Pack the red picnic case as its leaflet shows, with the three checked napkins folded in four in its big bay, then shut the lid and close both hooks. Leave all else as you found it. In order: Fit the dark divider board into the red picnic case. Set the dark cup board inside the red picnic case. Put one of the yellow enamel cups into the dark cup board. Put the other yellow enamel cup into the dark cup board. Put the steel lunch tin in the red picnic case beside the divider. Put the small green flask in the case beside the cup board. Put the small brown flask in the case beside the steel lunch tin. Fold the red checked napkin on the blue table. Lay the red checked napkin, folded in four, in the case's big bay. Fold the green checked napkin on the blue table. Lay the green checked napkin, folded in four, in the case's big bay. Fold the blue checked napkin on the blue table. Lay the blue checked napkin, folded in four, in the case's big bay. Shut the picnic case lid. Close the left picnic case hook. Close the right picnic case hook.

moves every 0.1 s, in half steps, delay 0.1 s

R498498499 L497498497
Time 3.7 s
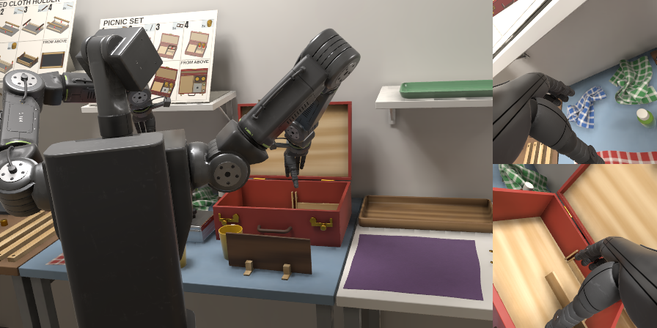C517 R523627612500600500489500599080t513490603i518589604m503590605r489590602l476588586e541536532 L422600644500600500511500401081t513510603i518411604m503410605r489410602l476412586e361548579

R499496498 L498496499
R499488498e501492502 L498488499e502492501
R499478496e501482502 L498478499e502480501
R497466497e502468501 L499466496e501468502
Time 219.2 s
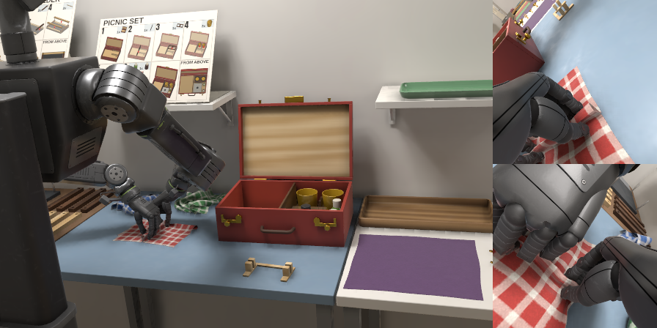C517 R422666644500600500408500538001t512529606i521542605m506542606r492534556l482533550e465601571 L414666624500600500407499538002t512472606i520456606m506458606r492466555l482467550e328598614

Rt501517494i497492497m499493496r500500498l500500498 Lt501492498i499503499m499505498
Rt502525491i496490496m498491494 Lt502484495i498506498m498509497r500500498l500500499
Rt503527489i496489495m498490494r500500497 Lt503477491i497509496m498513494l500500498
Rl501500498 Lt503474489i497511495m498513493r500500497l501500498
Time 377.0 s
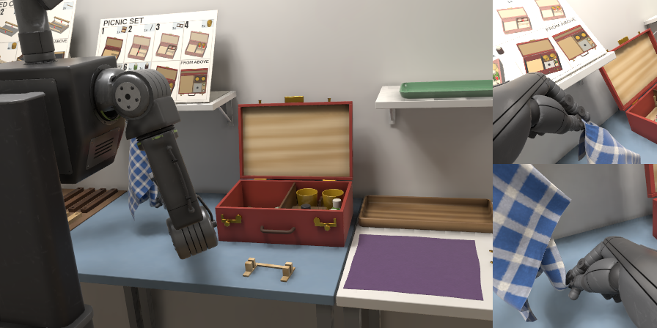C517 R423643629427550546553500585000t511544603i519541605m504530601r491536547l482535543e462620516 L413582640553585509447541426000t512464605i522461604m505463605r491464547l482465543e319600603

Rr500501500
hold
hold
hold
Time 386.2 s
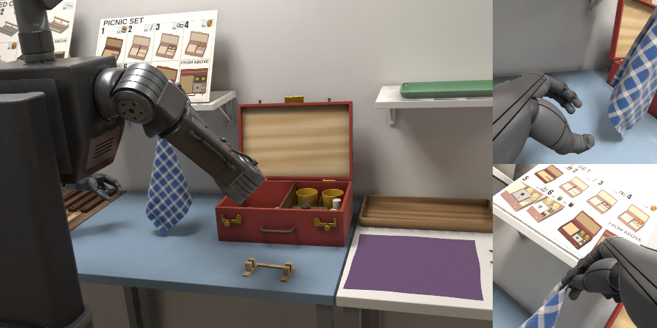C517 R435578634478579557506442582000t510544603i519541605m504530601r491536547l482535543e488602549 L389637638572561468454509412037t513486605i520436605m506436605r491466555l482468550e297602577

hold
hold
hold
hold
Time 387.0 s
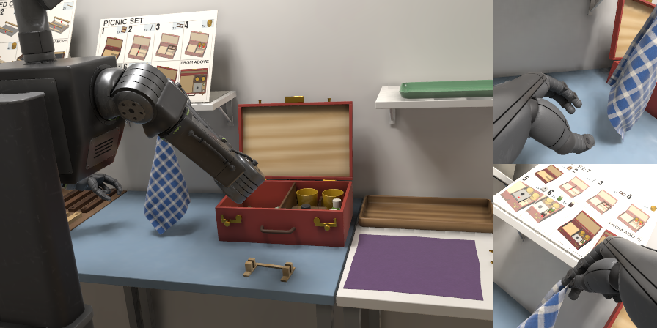C517 R435578634478579557506442582000t510544603i519541605m504530601r491536547l482535543e488602549 L389637638572561468454509412037t513486605i520436605m506436605r491466555l482468550e297602577

hold
hold
hold
hold
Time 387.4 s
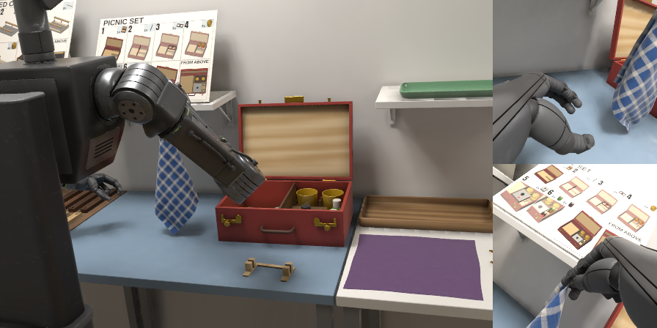C517 R435578634478579557506442582000t510544603i519541605m504530601r491536547l482535543e488602549 L389637638572561468454509412037t513486605i520436605m506436605r491466555l482468550e297602577

hold
hold
hold
hold
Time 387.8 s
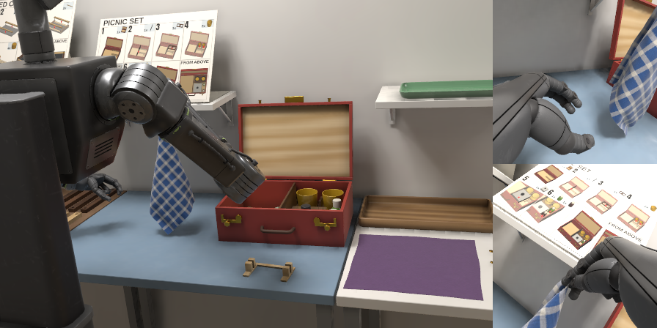C517 R435578634478579557506442582000t510544603i519541605m504530601r491536547l482535543e488602549 L389637638572561468454509412037t513486605i520436605m506436605r491466555l482468550e297602577

hold
hold
hold
hold
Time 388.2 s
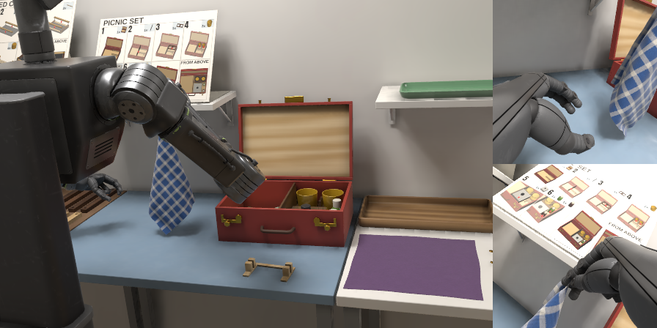C517 R435578634478579557506442582000t510544603i519541605m504530601r491536547l482535543e488602549 L389637638572561468454509412037t513486605i520436605m506436605r491466555l482468550e297602577

hold
hold
hold
hold
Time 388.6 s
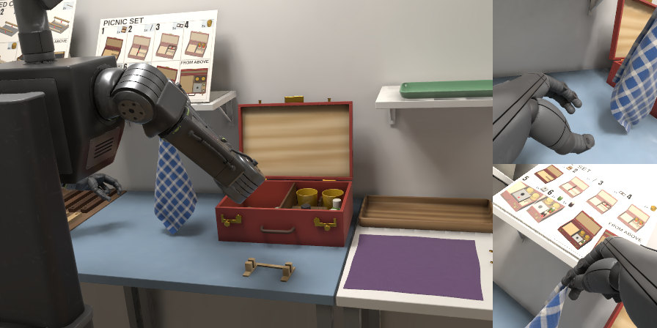C517 R435578634478579557506442582000t510544603i519541605m504530601r491536547l482535543e488602549 L389637638572561468454509412037t513486605i520436605m506436605r491466555l482468550e297602577

hold
hold
hold
hold
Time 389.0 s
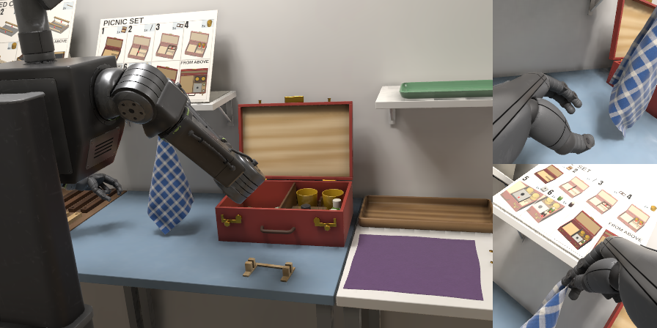C517 R435578634478579557506442582000t510544603i519541605m504530601r491536547l482535543e488602549 L389637638572561468454509412037t513486605i520436605m506436605r491466555l482468550e297602577

hold
hold
hold
hold
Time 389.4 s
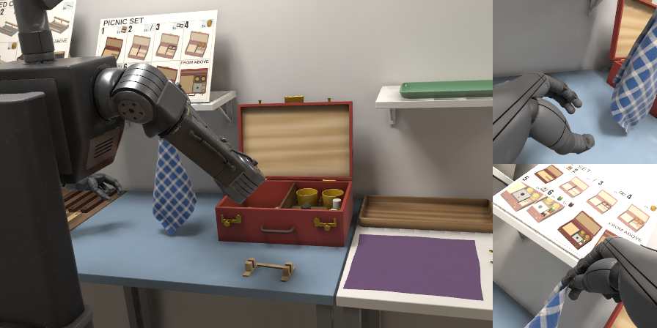C517 R435578634478579557506442582000t510544603i519541605m504530601r491536547l482535543e488602549 L389637638572561468454509412037t513486605i520436605m506436605r491466555l482468550e297602577

hold
hold
hold
hold
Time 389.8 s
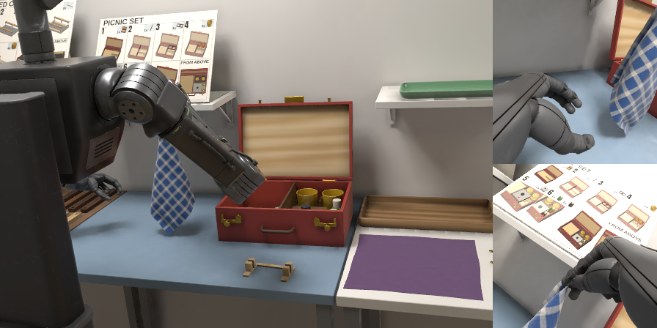C517 R435578634478579557506442582000t510544603i519541605m504530601r491536547l482535543e488602549 L389637638572561468454509412037t513486605i520436605m506436605r491466555l482468550e297602577

hold
hold
hold
hold
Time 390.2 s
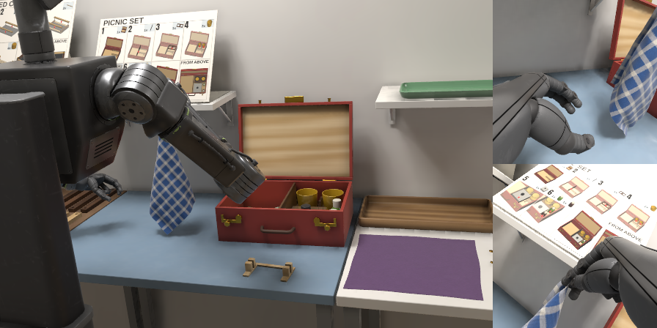C517 R435578634478579557506442582000t510544603i519541605m504530601r491536547l482535543e488602549 L389637638572561468454509412037t513486605i520436605m506436605r491466555l482468550e297602577

hold
hold
hold
hold
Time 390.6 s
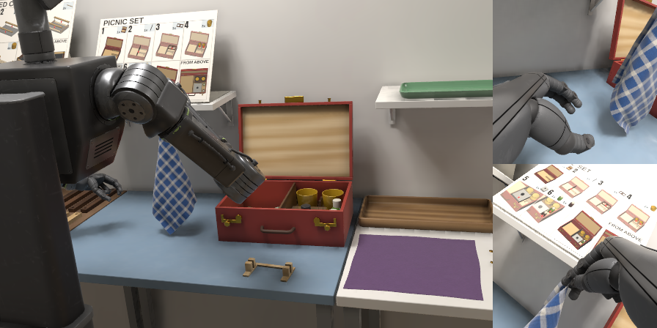C517 R435578634478579557506442582000t510544603i519541605m504530601r491536547l482535543e488602549 L389637638572561468454509412037t513486605i520436605m506436605r491466555l482468550e297602577

hold
hold
hold
hold
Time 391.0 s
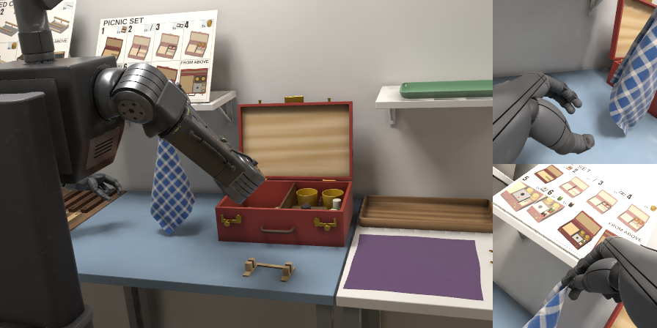C517 R435578634478579557506442582000t510544603i519541605m504530601r491536547l482535543e488602549 L389637638572561468454509412037t513486605i520436605m506436605r491466555l482468550e297602577

hold
hold
hold
hold
hold
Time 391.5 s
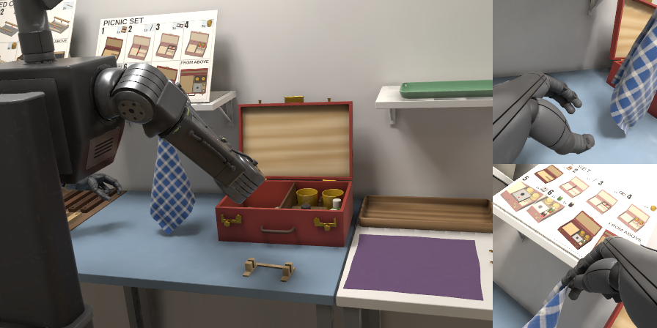C517 R435578634478579557506442582000t510544603i519541605m504530601r491536547l482535543e488602549 L389637638572561468454509412037t513486605i520436605m506436605r491466555l482468550e297602577

hold
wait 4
L505498503500502500500t500497500i500502500m500503500
L513498509500506500500i500501500m500502500
L524498520498514499500t501490499i500504500m499505499r500500499l500499499
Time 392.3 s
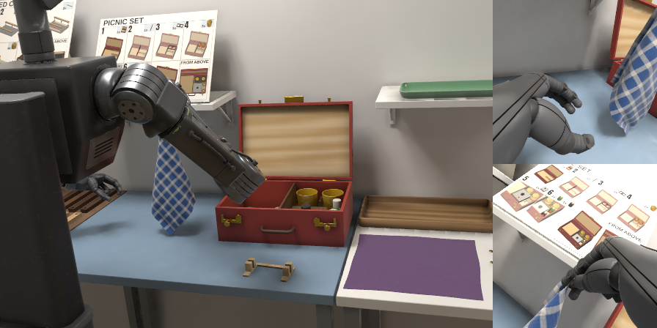C517 R435578634478579557506442582000t510544603i519541605m504530601r491536547l482535543e488602549 L389637638572561468453509412035t513485605i520437605m506438605r491466555l482468550e298602577

L536498533496522499500t500499500i500501500m500501500r500500501l500500501
L550496544493530498500t500492498i500504499m500504499r500500499l501500500
L560494551493534498500t499502500i500501500m500499500r500500501l500500501
L569492551493536498500
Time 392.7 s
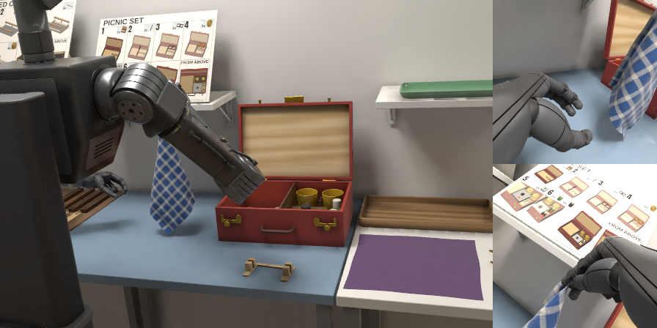C517 R435578634478579557506442582000t510544603i519541605m504530601r491536547l482535543e488602549 L395637643568560458443507418025t513478604i520440605m505441605r491466555l482467550e307605587

L574490550493536498500t500504501
L578490542493534498500
L581492535494530500500
L583494528494526500500
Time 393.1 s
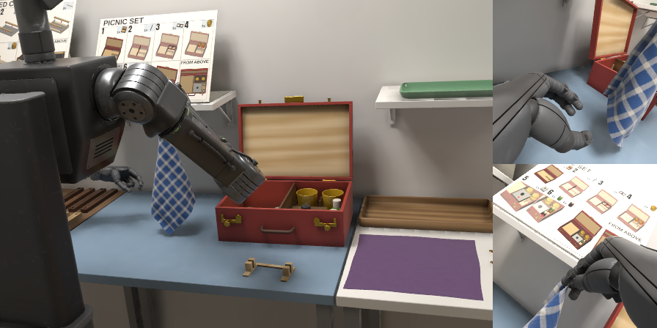C517 R435578634478579557506442582000t510544603i519541605m504530601r491536547l482535543e488602549 L406636650560556443429505430029t513482605i520440605m505440605r491466556l482467550e323604600

L583496522492524502500
L580496519492520502500
L573496515494518502500
L557496509496512501500
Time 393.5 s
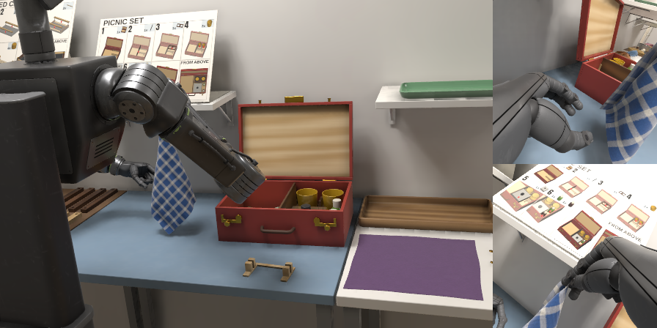C517 R435578634478579557506442582000t510544603i519541605m504530601r491536547l482535543e488602549 L418636654552554433420501439029t513482605i520440605m505439605r491466556l482467550e340600609

L539496506498508501500
L521496502
L510498499500502500500
hold
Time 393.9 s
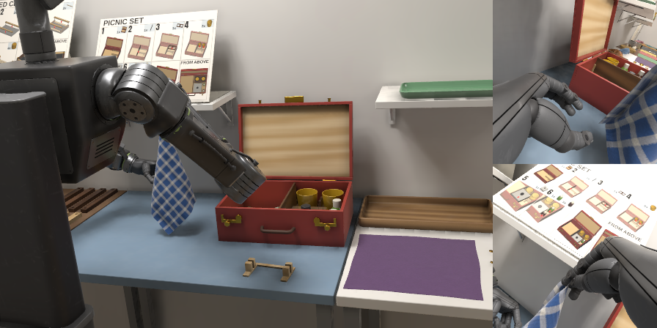C517 R435578634478579557506442582000t510544603i519541605m504530601r491536547l482535543e488602549 L424635655548553430418500443029t513482605i520440605m505439605r491466556l482467550e346597611

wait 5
L498498499
hold
hold
hold
L500500494
L505500488
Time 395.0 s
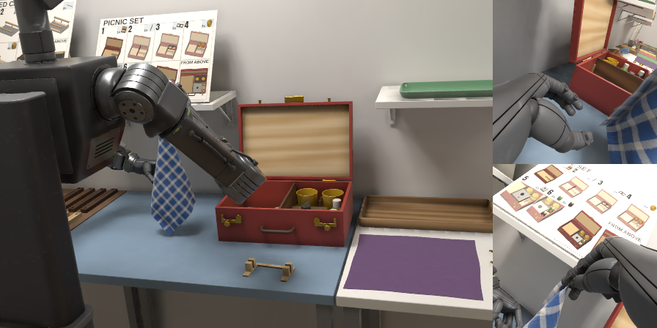C517 R435578634478579557506442582000t510544603i519541605m504530601r491536547l482535543e488602549 L424635655548553430417500444029t513482605i520440605m505439605r491466556l482467550e347597612

L512502478
L522502467
L528504459
L531506454
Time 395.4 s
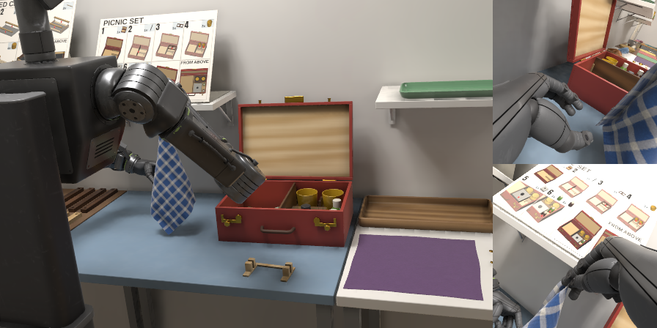C517 R435578634478579557506442582000t510544603i519541605m504530601r491536547l482535543e488602549 L427636652548553430417500444029t513482605i520440605m505439605r491466556l482467550e346600609

L530506458
L525504464
L520502474
L511500480
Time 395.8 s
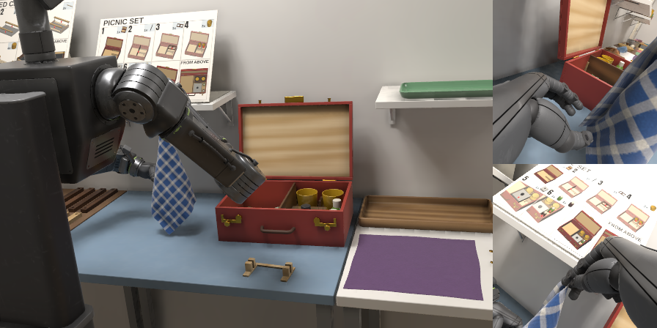C517 R435578634478579557506442582000t510544603i519541605m504530601r491536547l482535543e488602549 L431637646548553430417500444029t513482605i520440605m505439605r491466556l482467550e346602607

L505500488
hold
hold
hold
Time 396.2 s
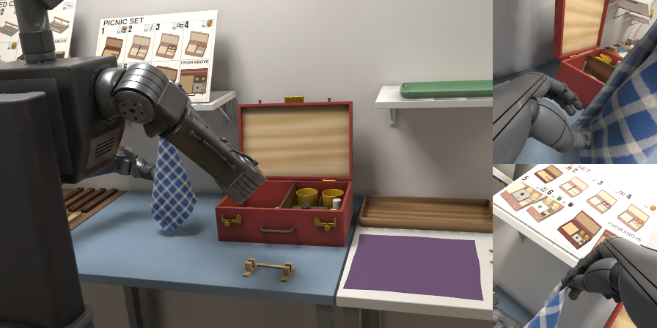C517 R435578634478579557506442582000t510544603i519541605m504530601r491536547l482535543e488602549 L432637645548553430417500444029t513482605i520440605m505439605r491466556l482467550e346603606

hold
Lt500498500
Lt500494500i500504500m500504500
hold
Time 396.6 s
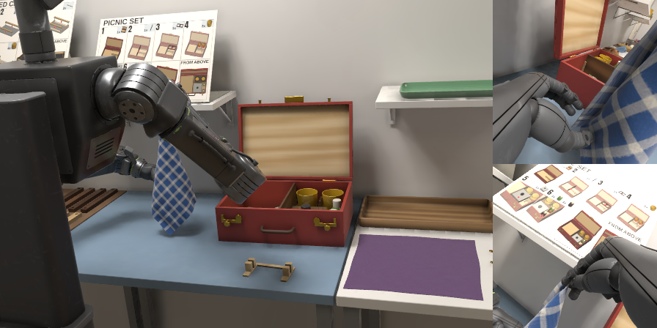C517 R435578634478579557506442582000t510544603i519541605m504530601r491536547l482535543e488602549 L432637645548553430417500444028t513481605i520440605m505440605r491466556l482467550e346603606

Lt500495500i500504500m500504500
Lt500496500i500504500m500504500
Lt500496500i500504500m500504500
Lt500496500i500504500m500504500
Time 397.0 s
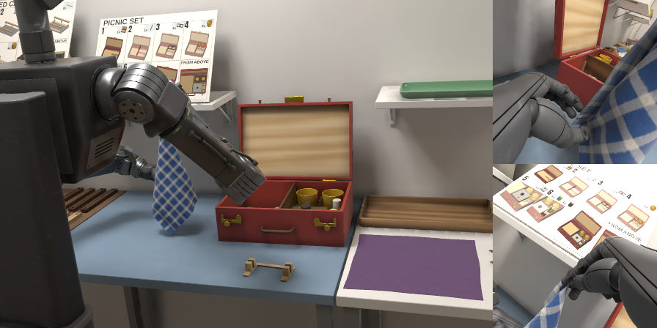C517 R435578634478579557506442582000t510544603i519541605m504530601r491536547l482535543e488602549 L432637645548553430417500444017t513474605i520446605m505445605r491466556l482467550e346603606

Lt500495500i500504500m500504500
Lt500495500i500504500m500504500
Lt500495500i500505500m500504500
Lt500495500i500505500m500504500
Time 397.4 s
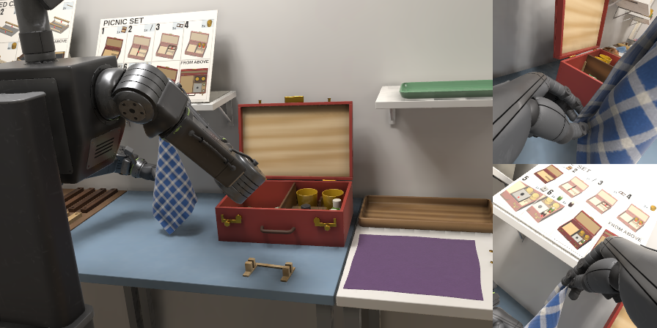C517 R435578634478579557506442582000t510544603i519541605m504530601r491536547l482535543e488602549 L432637645548553430417500444006t513469605i520451605m505450605r491466556l482467550e346603606

Lt500495500i500505500m500504500
Lt500495500i500505500m500504500
Lt500494499i500505499m500504500
Lt500494499i500506499m500505500
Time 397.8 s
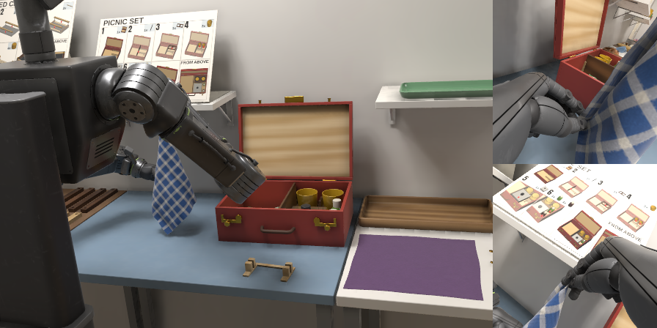C517 R435578634478579557506442582000t510544603i519541605m504530601r491536547l482535543e488602549 L432637645548553430417500444000t513465605i520455606m505454605r491466556l482467550e346603606

Li499506498m500505500
Lt500498499m500506499
Lt500493498m500504498
Lt501484495i497507497m499507496r500500498l501500498
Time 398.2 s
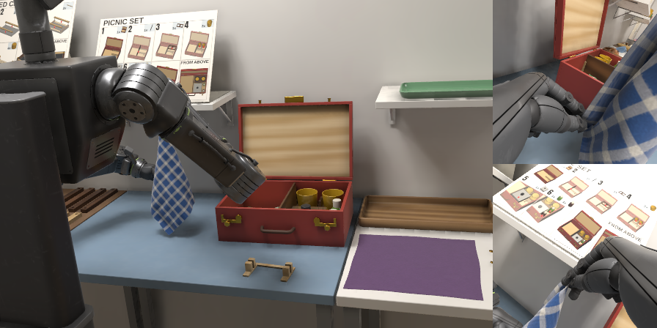C517 R435578634478579557506442582000t510544603i519541605m504530601r491536547l482535543e488602549 L432637645548553430417500444000t512466606i521458605m506457606r491466556l482467550e346603606

Lt503476491i496510496m498510494
Lt503473489i496512495m498512493r500500497
Ll501500498
Lr500500498
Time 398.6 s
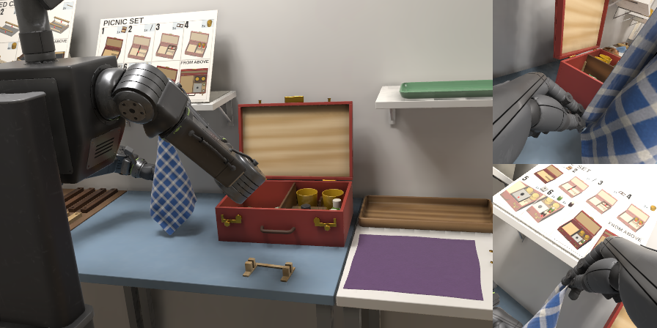C517 R435578634478579557506442582000t510544603i519541605m504530601r491536547l482535543e488602549 L432637645548553430417500444000t512462605i522459605m504458606r492466553l482467548e346603606

Lm498512493r500500498l500500498
Lt502475489i494511495r500500498l500500498
Lr500500498
Lr500500498l500500498
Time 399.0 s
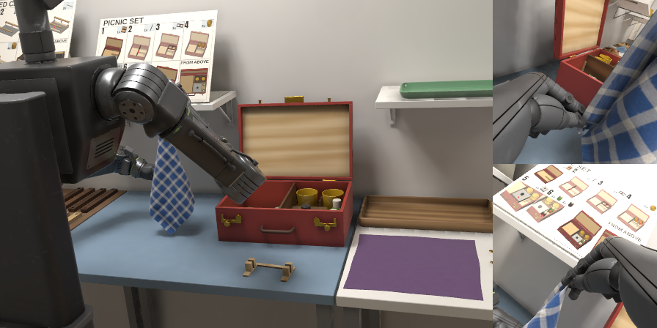C517 R435578634478579557506442582000t510544603i519541605m504530601r491536547l482535543e488602549 L432637645548553430417500444000t512462605i518458605m506458606r492466551l482467546e346603606

Li499514494r500500498
Lr500499498l500499498
hold
Li497513494r500499499
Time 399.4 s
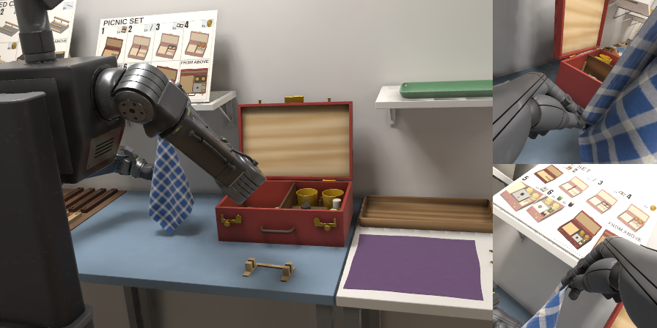C517 R435578634478579557506442582000t510544603i519541605m504530601r491536547l482535543e488602549 L432637645548553430417500444000t512462605i520459605m506458606r492465548l482466544e346603606

Lr500499499l500499499
hold
hold
Lr500499499
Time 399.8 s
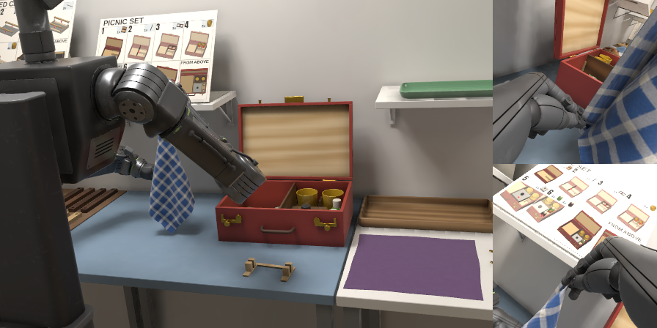C517 R435578634478579557506442582000t510544603i519541605m504530601r491536547l482535543e488602549 L432637645548553430417500444000t512462605i519459605m506458606r492465547l482465543e346603606

hold
hold
hold
hold
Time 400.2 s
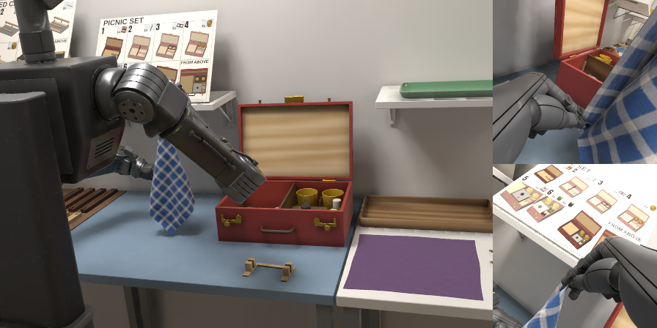C517 R435578634478579557506442582000t510544603i519541605m504530601r491536547l482535543e488602549 L432637645548553430417500444000t512462605i519459605m506458606r492464547l482465543e346603606

hold
hold
hold
hold
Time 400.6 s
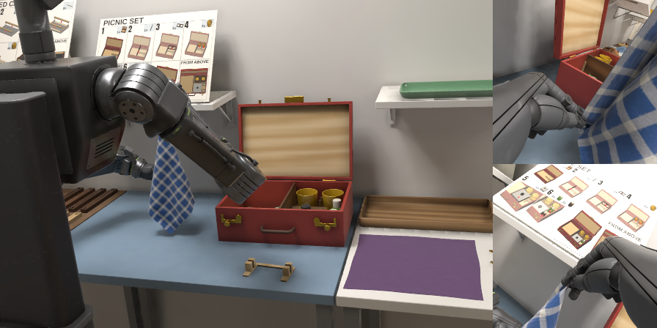C517 R435578634478579557506442582000t510544603i519541605m504530601r491536547l482535543e488602549 L432637645548553430417500444000t512462605i519459605m506458606r492464547l482465543e346603606

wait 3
R501500498 L493496498
R503502497 L485492500504498501500
R509506493 L470484502509494502500
R512508492 L455476504515490500500e437504491
R516512489500502500500 L439466505518486499500
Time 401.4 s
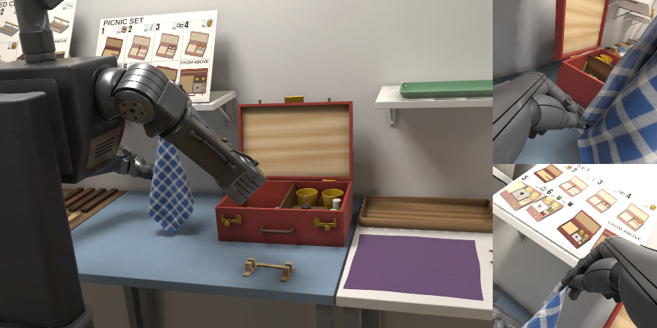C517 R436579634478579557506442581000t510544603i519541605m504530601r491536547l482535543e489602547 L430636645549555432418501442000t512462605i519459605m506458606r492464547l482465543e341603605

R518514489501502502500 L429460506523484500500
R520516488 L423454505525482501500
R524516489499502502500 L423450505528482503500
R524516489499502502500e518494470 L426446502530478504500
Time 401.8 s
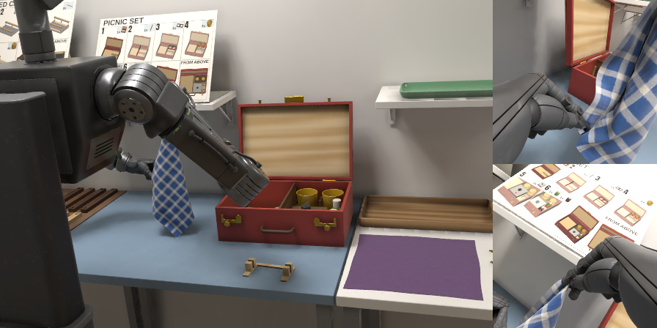C517 R439581633478579558507442581000t510544603i519541605m504530601r491536547l482535543e491602543 L419631647554563444424508436000t512462605i519459605m506458606r492464547l482465543e326603602

R524518489499504502500e518496470 L431442499533478505500
R522518490 L436436495533476507500
R522520490501504502500 L442432494533474507500
R520522490 L447432490532474510500
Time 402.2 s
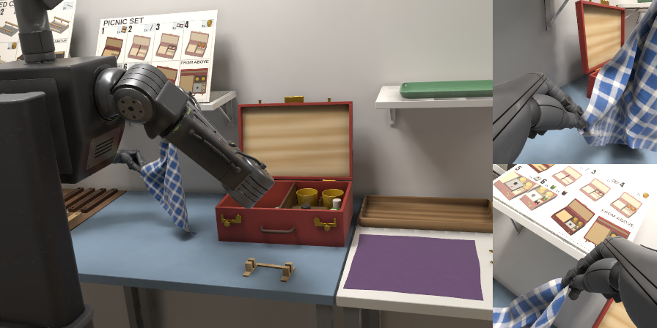C517 R442584631478579557509443582000t510544603i519541605m504530601r491536547l482535543e494602538 L409622648558573463432518429000t512462605i519458605m506458606r492464547l482465543e311600597

R518524491501502502500 L451432489532474510500
R516524491499502502500 L459434487532474512500
R516524491499502504500 L466434489532472512500
R517526493 L476436488530472512500
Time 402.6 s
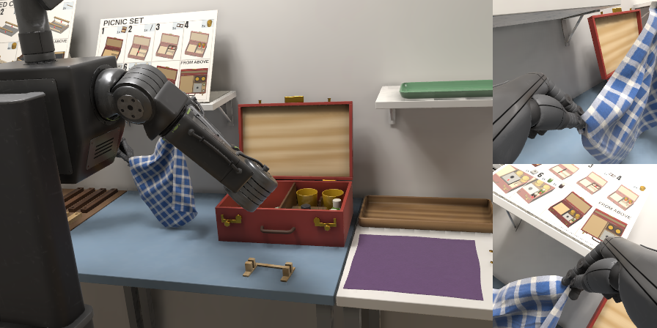C517 R445587630477578558510443582000t510544603i519541605m504530601r491536547l482535543e495602533 L401612647557581484441527424000t512462605i519458605m506458606r492464547l482465543e302597593

R517526493 L482438487531470514500
R515528494499502502500 L488440487531470514500
R515526494499502502500 L494442487529468515500
R513526494499502504500 L497446488527470513500
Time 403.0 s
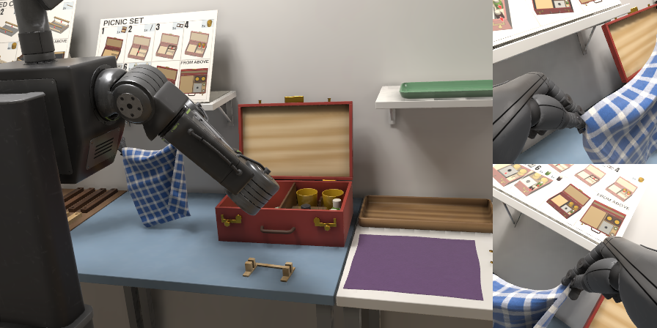C517 R448592629476578557512444582000t510544603i519541605m504530601r491536547l482535543e495602529 L398603647551586506451536421000t512462605i519458605m506458606r492464547l482465543e302599591

R511522495 L499450488524472512500
R509518495 L500462492519478509500
R505512496 L500472492514484506500
L499484496
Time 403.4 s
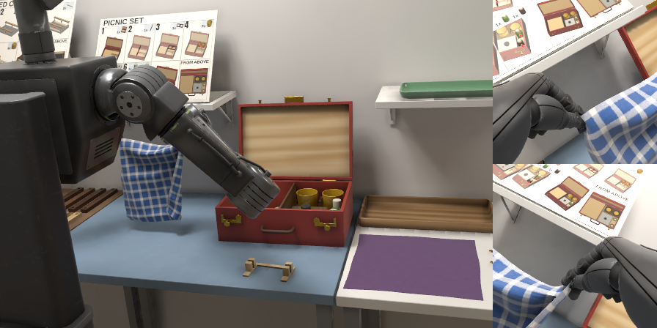C517 R450595629475578557514444582000t510544603i519541605m504530601r491536547l482535543e495602526 L398596646544587524460543419000t512462605i519458605m506458606r492464547l482465543e307603591

hold
hold
L499498498501500502500
R499498496
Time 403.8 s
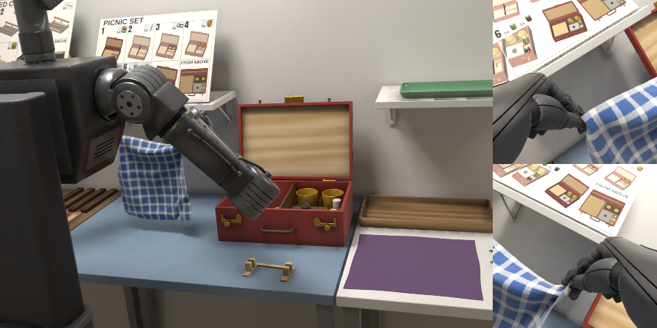C517 R450596629475578557514444582000t510544603i519541605m504530601r491536547l482535543e495602525 L398595646542586527462544419000t512462605i519458606m506458606r492464547l482465543e308603591

hold
hold
hold
hold
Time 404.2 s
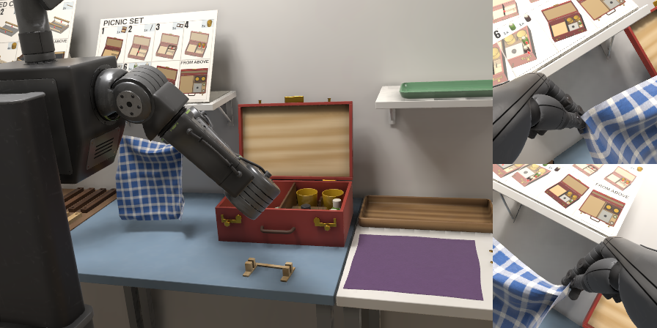C517 R450596629475578557514444582000t510544603i519541605m504530601r491536547l482535543e495602525 L398595646542587527461544419000t512462605i519458606m506458606r492464547l482465543e308603591

hold
hold
hold
hold
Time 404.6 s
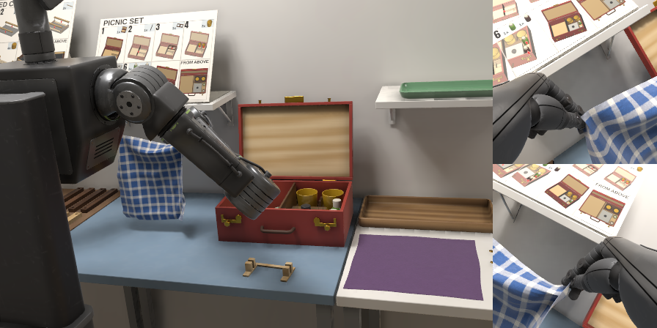C517 R450596629475578557514444582000t510544603i519541605m504530601r491536547l482535543e496602525 L398595646542587527461544419000t512462605i519458606m506458606r492464547l482465543e308603591

hold
hold
hold
hold
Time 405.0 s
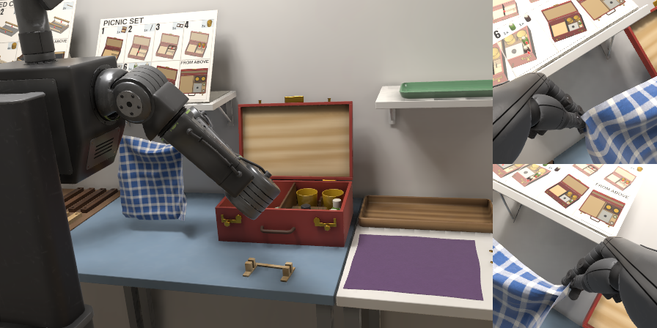C517 R450596629475578557514444582000t510544603i519541605m504530601r491536547l482535543e496602525 L398595646542587527461544419000t512462605i519458606m506458606r492464547l482465543e308603591

hold
hold
hold
hold
